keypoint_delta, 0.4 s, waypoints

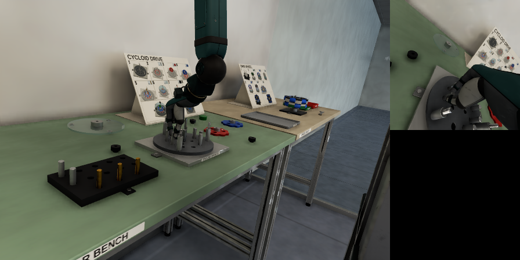R -38 237 779, -2 100 3, -58 -4 81, 1, tips 15 35 124, 16 57 126, 7 45 63. Base. Camera 297, 3 27 96, 99 -12 0

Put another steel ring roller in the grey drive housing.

R500489499503501496497501504t500496500i499503500m500500500
